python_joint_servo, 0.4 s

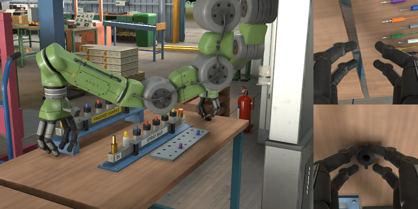R joints 49 27 28 26 151 97 -79, 429 -598 29, 0 0 -100, -100 -1 0, 24, tips 19 -20 147, 18 20 147, -18 20 147, -18 -21 146. L joints 41 2 53 62 109 161 -32, 426 494 204, 0 0 -100, 17 99 0, 28, tips 18 22 147, 18 -22 146, -18 -22 147, -18 22 147. Torso joints 795. Base. Camera -379 1342 633, 48 -84 -26, -87 -50 0
right.servo_j([0.859, 0.471, 0.485, 0.461, 2.631, 1.700, -1.386])
right.gripper.move(0.024)
right.move_thumb(0.019, -0.020, 0.147)
right.move_index(0.018, 0.020, 0.147)
right.move_middle(-0.018, 0.020, 0.147)
right.move_ring(-0.018, -0.021, 0.146)
left.servo_j([0.713, 0.042, 0.932, 1.074, 1.896, 2.810, -0.556])
left.gripper.move(0.028)
left.move_thumb(0.018, 0.022, 0.147)
left.move_index(0.018, -0.022, 0.146)
left.move_middle(-0.018, -0.022, 0.147)
left.move_ring(-0.018, 0.022, 0.147)
torso.move(0.795)
base.move(0.000, 0.000, 0.000)

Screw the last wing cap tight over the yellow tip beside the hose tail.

right.servo_j([0.859, 0.488, 0.452, 0.453, 2.645, 1.666, -1.372])
right.gripper.move(0.009)
right.move_thumb(0.019, -0.012, 0.147)
right.move_index(0.018, 0.012, 0.147)
right.move_middle(-0.018, 0.010, 0.147)
right.move_ring(-0.018, -0.015, 0.146)
left.move_thumb(0.018, 0.023, 0.147)
left.move_middle(-0.018, -0.022, 0.146)
left.move_ring(-0.018, 0.022, 0.146)
